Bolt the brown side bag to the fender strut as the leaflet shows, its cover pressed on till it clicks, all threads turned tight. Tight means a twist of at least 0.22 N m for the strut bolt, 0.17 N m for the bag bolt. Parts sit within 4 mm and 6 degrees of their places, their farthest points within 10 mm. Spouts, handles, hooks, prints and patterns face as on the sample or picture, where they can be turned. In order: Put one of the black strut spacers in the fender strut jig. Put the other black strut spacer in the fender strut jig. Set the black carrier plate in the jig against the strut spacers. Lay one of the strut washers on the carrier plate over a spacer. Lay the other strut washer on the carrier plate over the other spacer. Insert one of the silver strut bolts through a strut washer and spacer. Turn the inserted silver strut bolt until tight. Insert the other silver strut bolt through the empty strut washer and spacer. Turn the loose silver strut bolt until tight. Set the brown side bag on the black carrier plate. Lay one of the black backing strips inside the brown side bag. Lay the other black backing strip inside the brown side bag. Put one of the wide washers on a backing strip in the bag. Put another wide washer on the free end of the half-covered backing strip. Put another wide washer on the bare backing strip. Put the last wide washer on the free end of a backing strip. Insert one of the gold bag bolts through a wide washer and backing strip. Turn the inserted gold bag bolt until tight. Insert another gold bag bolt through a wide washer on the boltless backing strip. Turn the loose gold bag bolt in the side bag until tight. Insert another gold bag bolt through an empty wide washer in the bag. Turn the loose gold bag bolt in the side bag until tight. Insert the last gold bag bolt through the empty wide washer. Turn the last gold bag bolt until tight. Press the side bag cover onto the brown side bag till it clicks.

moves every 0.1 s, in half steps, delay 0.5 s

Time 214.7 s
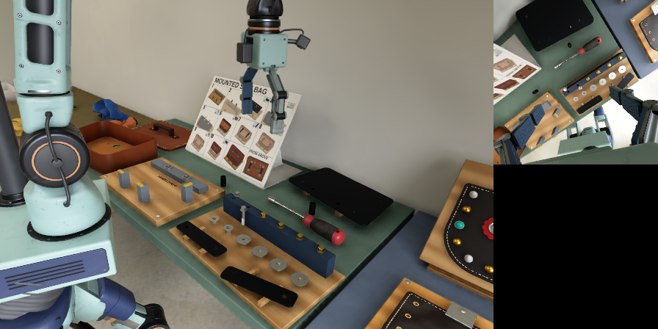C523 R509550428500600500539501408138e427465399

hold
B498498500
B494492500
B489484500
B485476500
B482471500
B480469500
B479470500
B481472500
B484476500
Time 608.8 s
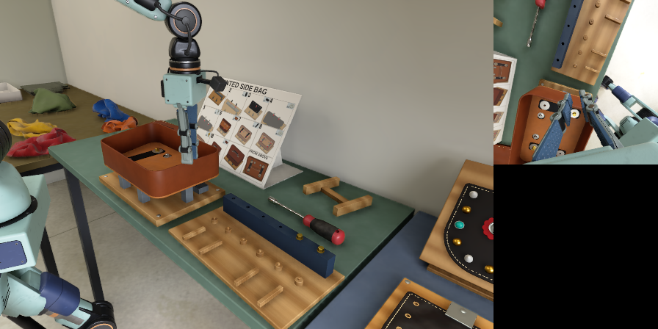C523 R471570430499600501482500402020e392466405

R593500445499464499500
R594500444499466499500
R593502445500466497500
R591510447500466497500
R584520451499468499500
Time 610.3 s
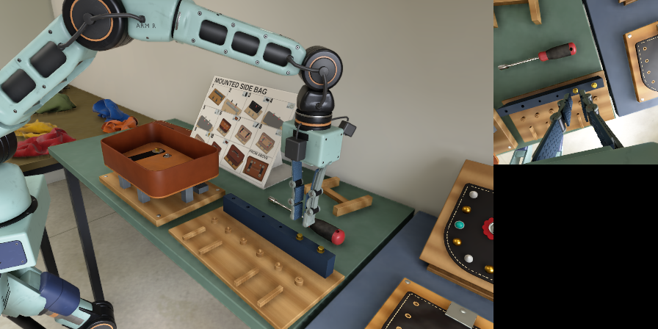C523 R530586395499600500564501423020e445499396

R500508500501500499500
R500518500
R500520500
R501514501
R500506500
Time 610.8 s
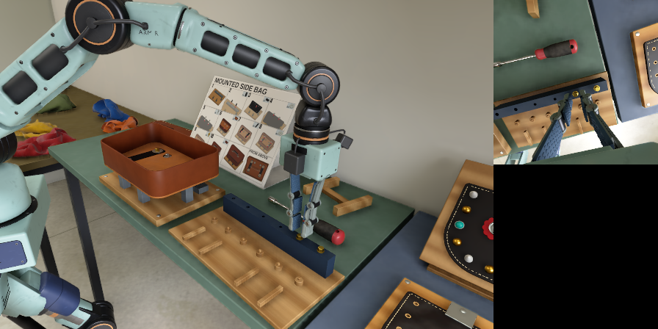C523 R530592395499600500566501425020e445500396

R500502500
hold
hold
R500500500500500500480
hold
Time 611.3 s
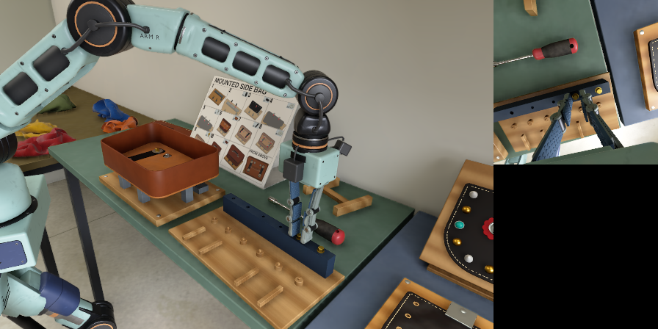C523 R530596395500600501566501425020e446501396

hold
hold
hold
hold
hold
hold
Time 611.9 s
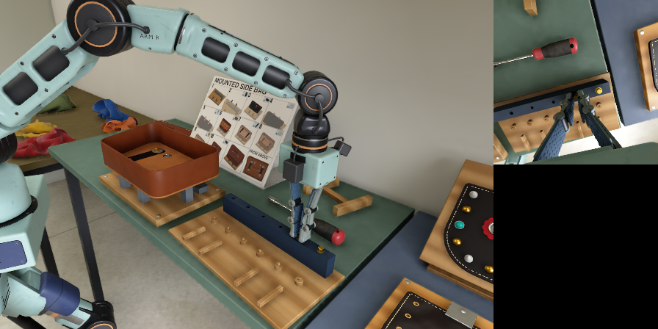C523 R530596395500600501566501425010e446501396

R500480500
R500458500500498500500
R500436500500488500500
R500426500500478500500
R497418503500470500500
R493418507500464500500
R482426519499464501500
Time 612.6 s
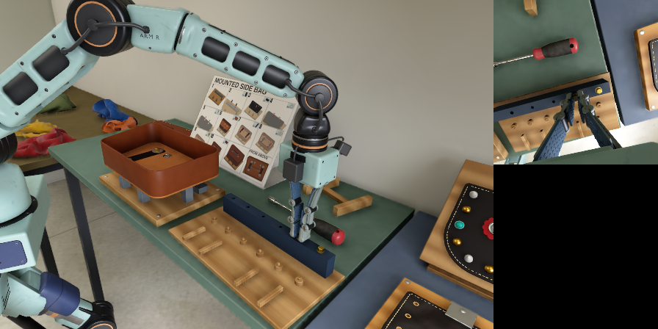C523 R530595395500600501566501425009e446500396

R471438533500464503500
R457458547500462503500
R447476557501462501500
R443490561500464500500
R441498563500462500500
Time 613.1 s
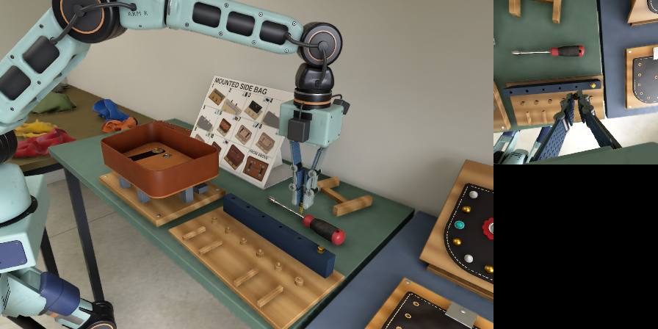C523 R530574396501600501581500442009e441495395

R441500563500462503500
R443500564500462503500
R441500563501462501500
R441500560501464501500
R441500563500462500500
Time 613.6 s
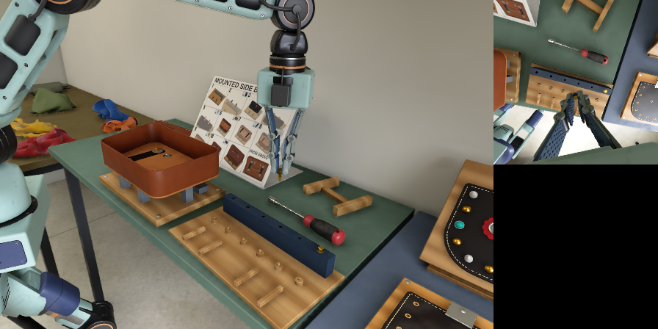C523 R517564409500600501596500474009e431485398

R443500564499462501500
R443500561500464503500
R443500561501464501500
R443498561501462501500
R440500564501462501500
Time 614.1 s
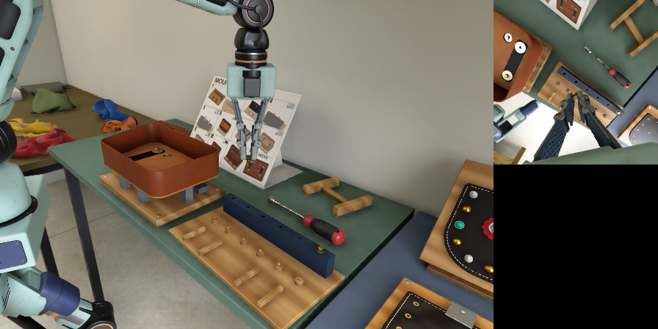C523 R503564424499600501600501506009e419476402

R441500563501462501500
R443502561500462500500
R443510561499462501500
R448520556500464503500
R462536541501466501500
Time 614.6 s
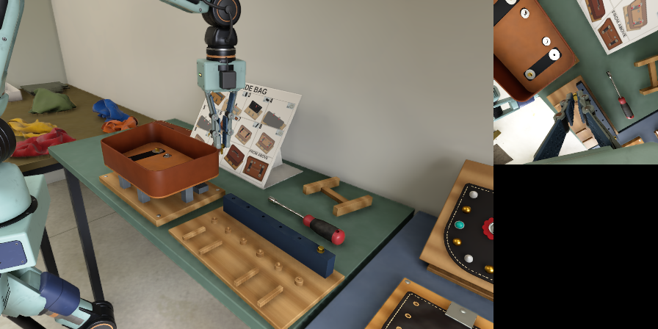C523 R485564443499600500590501544009e410472405

R475550526501470501500
R487562513501470501500
R496568504500472500500
R500556500500482500500
R500538500
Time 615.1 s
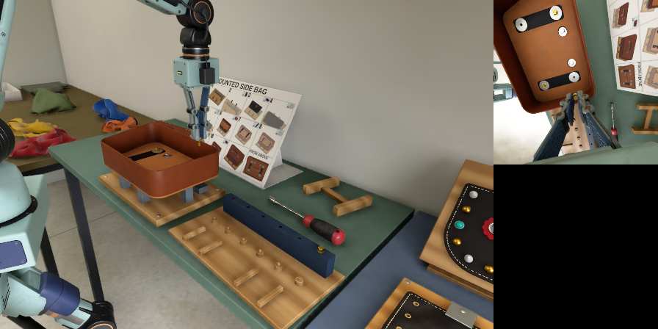C523 R471566458499600499571502571009e405470408

R501518499
R501506499
hold
hold
R500500500
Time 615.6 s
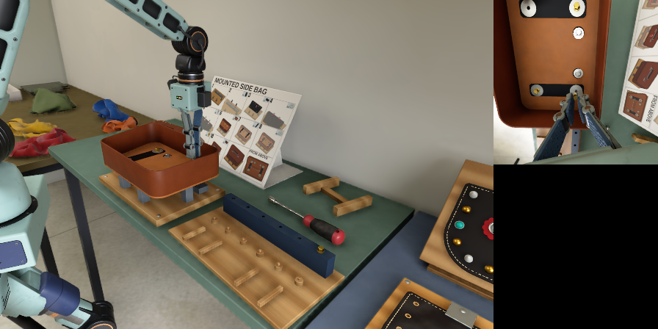C523 R466582463498600499548502588009e410473410

R499504501
R499508501
R499508501
R500508500
R500510500
R500510500
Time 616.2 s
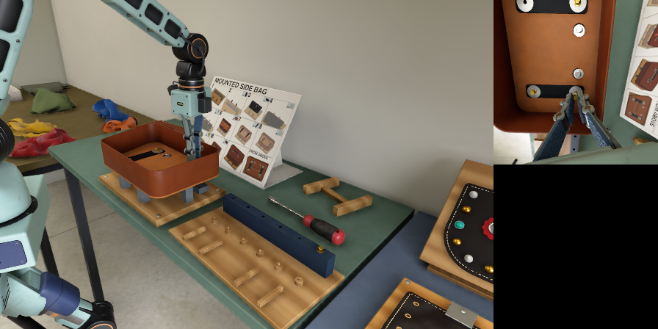C523 R466585463498600499548502588009e411473410

R500508500
R500506500
R500504500
R500498500
hold
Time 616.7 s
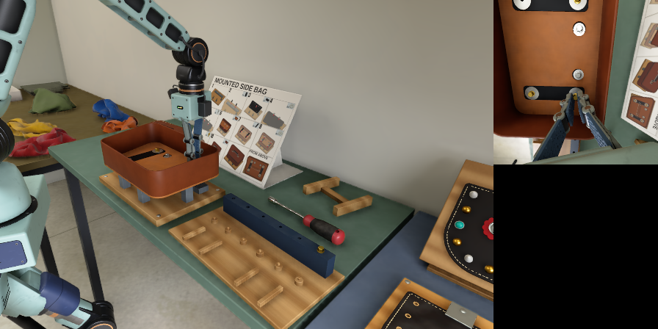C523 R466587463498600499548502588009e412474411

hold
hold
hold
hold
R500502500
hold
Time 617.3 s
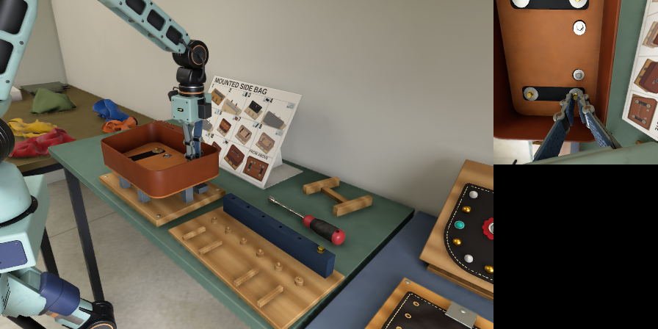C523 R466588463498600499548502588009e413474411

R499504501501500499500
R500504500
hold
R500504500
hold
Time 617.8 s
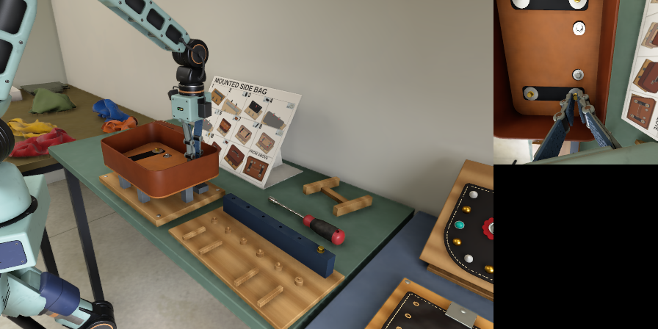C523 R466588463498600499548502588009e413474411

R500500500
hold
hold
hold
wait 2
R500500500500546500506
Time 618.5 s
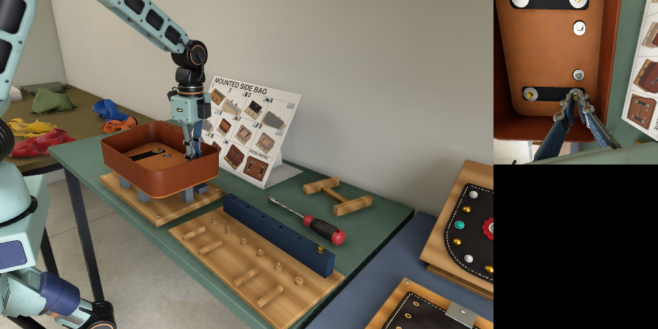C523 R466588463499600499548501588009e412474411

R500500500499592499500
R501500501499608499500
R500500500499606499500
R500500500499608499500
R500500500499610499500
R500500500499608499500
R500500500499608499500
R500500500499610499500
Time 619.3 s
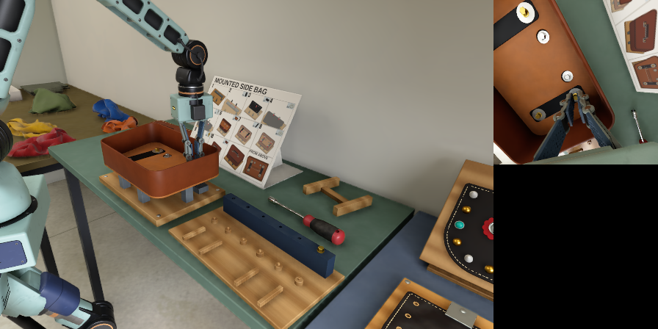C523 R466588463499600499591501542010e411474413

R500500500500610497500
R500500500500610497500
R500500500500608500500
R500500500500610500500
R500500500499608499500
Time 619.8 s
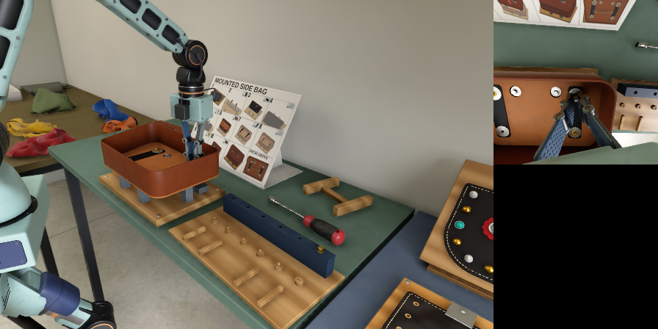C523 R466589463499600499583501444010e408473417

R500500500499608499500
R500500500499610499500
R500500500500608497500
R500500500500608497500
R501500501499610499500
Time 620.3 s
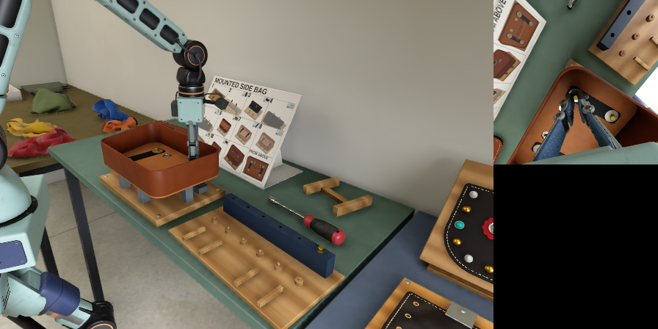C523 R466589463499600500494500400010e405473421

R501500501499610499500
R500500500499610499500
R500500500500602497500
R500500500499562499500
R501500501500524500500
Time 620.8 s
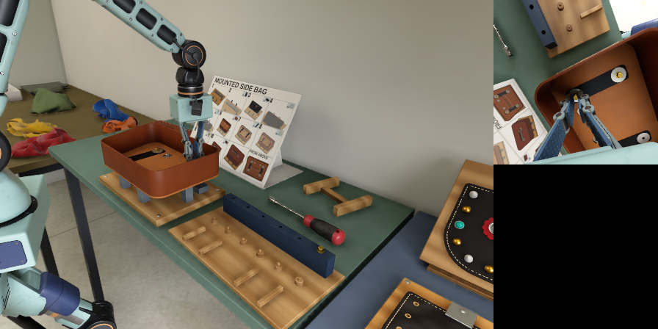C523 R466589463499600500417499445010e402473424

hold
hold
R500500500500500500510
hold
R500500500
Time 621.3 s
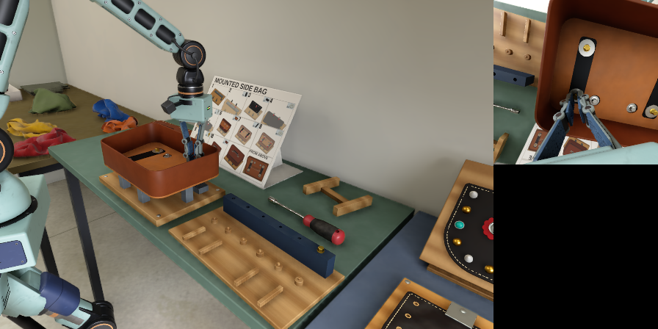C523 R466589463499600499405500531010e400473428

hold
R500500500500496500500
R500500500501484499500
R500500500503466500500
R500500500503436500500
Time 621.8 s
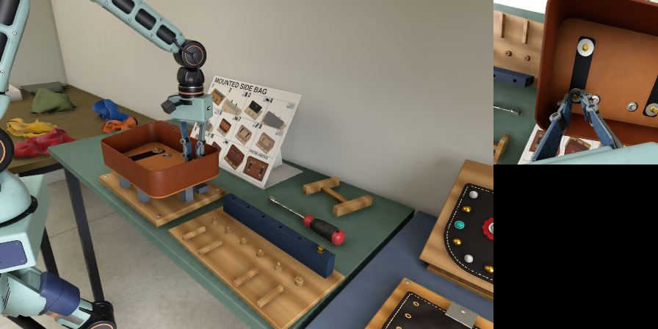C523 R466589463499600499405499532020e400473428

R500500500501410499500
R500500500500398500500
R500500500500398500500
R500500500500398500500
R500500500500398500500
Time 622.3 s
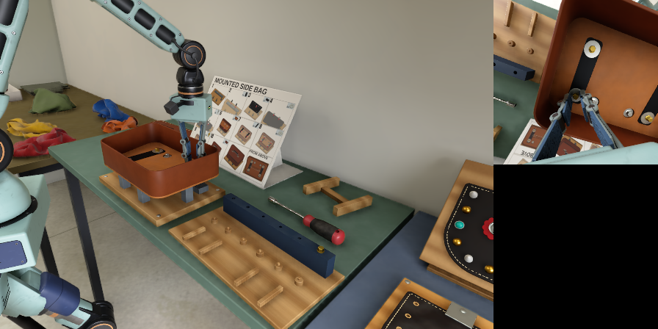C523 R466589463499600500401499513020e401473427

R500500500500398500500
R500500500501396501500
R500500500501396501500
R500500500500396500500
R500500500500396500500
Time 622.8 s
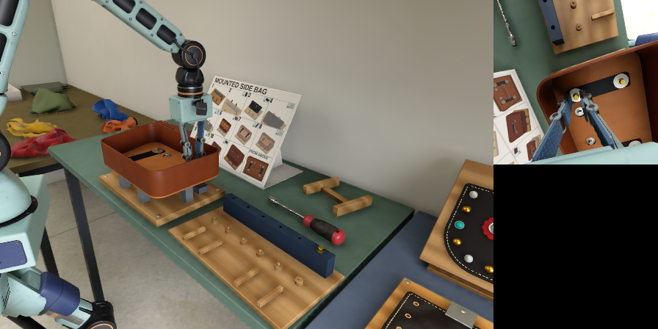C523 R466589463500600501432500427020e403473423

R500500500500398500500
R500500500500396500500
R500500500500396500500
R500500500500398500500
R500500500500396500500
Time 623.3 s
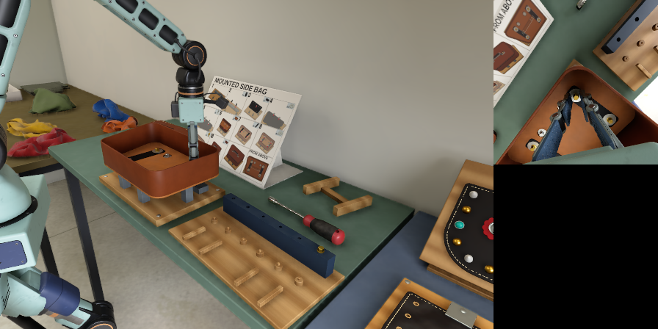C523 R466589463499600501523501403020e405473420

R500500500500394500500
R500502500501396501500
R500502500501398501500
R500500500500398500500
R500500500500396500500
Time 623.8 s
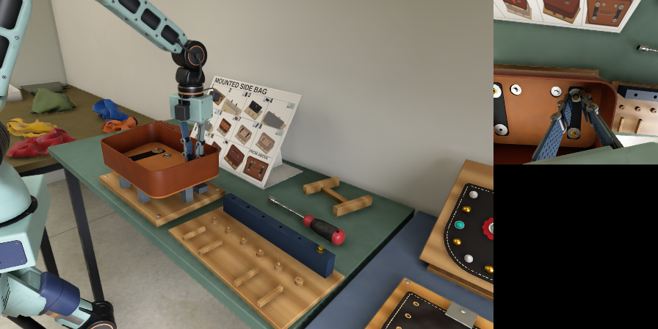C523 R466589463499600500594501465020e408473417

R500500500500396500500
R500500500500396500500
R500500500500398500500
R500500500501396501500
R500500500501402501500
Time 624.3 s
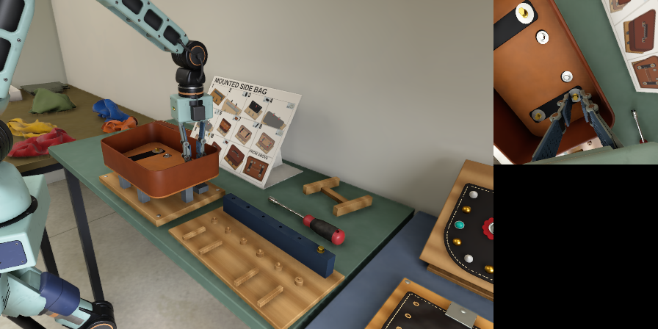C523 R466589463499600500587501550020e411473413

R500500500501438499500
hold
R500500500500498500500
hold
R500500500500500500488
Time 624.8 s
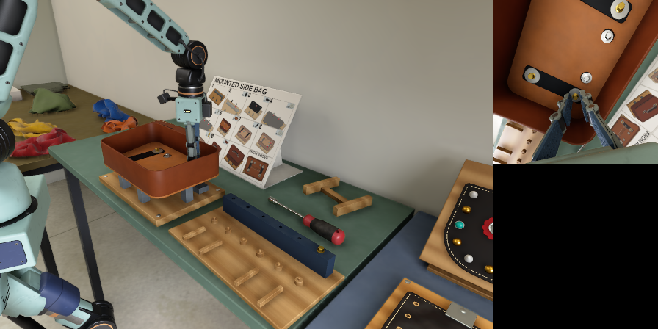C523 R466589463499600500498500600020e414474409

R500500500
hold
hold
hold
hold
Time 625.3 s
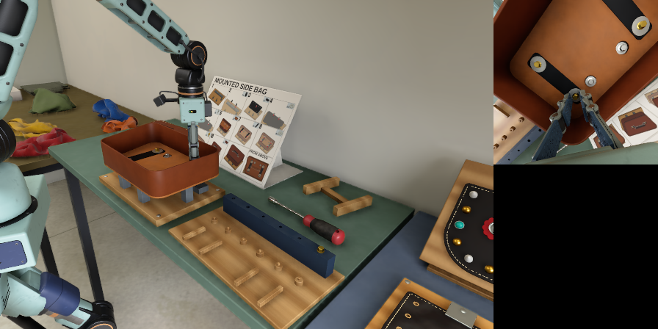C523 R466589463499600500480500598020e415475408

R499500501500508500497
R500500500500546500500
R500500500500586500500
R500500503500604500500
R500500503500606500500
R500500503500606500500
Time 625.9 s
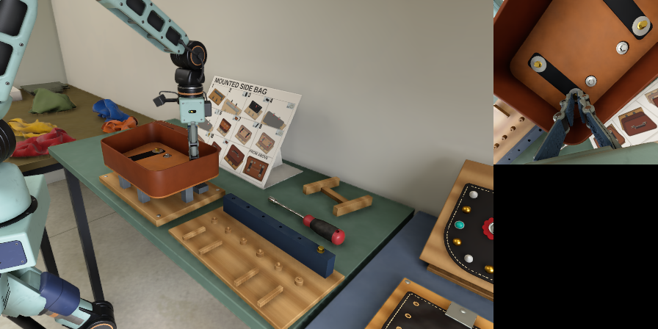C523 R466589463500600500479500598010e415475408

R500500503501606499500
R500500503501608499500
R500500503500608500500
R500500503500606500500
R501500501501606499500
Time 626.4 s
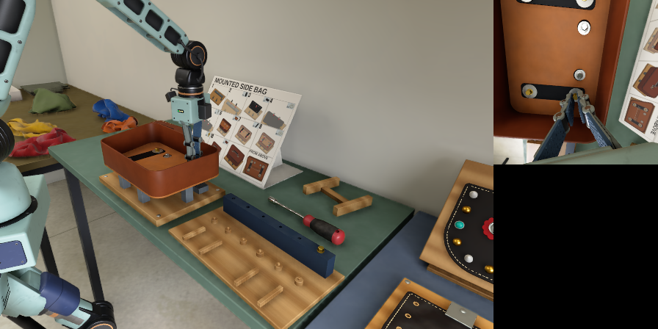C523 R466589463499600500542500591010e412474411

R501500501501604499500
R501500501500606500500
R501500501500608500500
R501500501501606499500
R501500501501606499500
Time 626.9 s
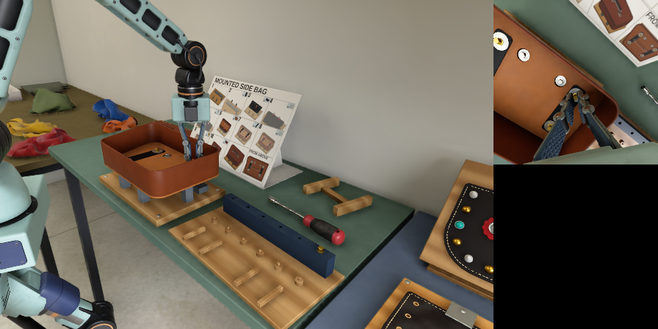C523 R466589463500600500600500503010e409473415

R501502501500606500500
R501502501500608500500
R501502501500606500500
R501502501501606499500
R501502501501608499500
